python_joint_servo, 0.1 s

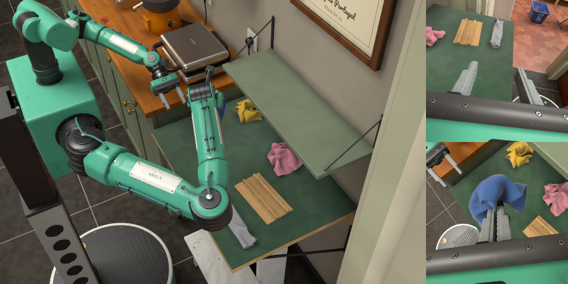R joints 85 58 -76 129 85 -59 13, 508 -126 406, 33 56 -76, 86 -51 0, 3. L joints 57 62 -83 116 131 -32 -75, 471 116 235, 4 -91 -40, -100 -4 0, 59. Torso joints 759. Base. Camera 25 -1251 1504, 28 63 -72, 89 -45 -5
right.servo_j([1.492, 1.019, -1.333, 2.255, 1.489, -1.035, 0.234])
right.gripper.move(0.003)
left.servo_j([0.996, 1.080, -1.444, 2.029, 2.292, -0.558, -1.313])
left.gripper.move(0.059)
torso.move(0.759)
base.move(0.000, 0.000, 0.000)

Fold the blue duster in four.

right.servo_j([1.453, 0.999, -1.367, 2.227, 1.488, -1.050, 0.147])
right.gripper.move(0.001)
left.servo_j([0.997, 1.081, -1.444, 2.030, 2.292, -0.558, -1.313])
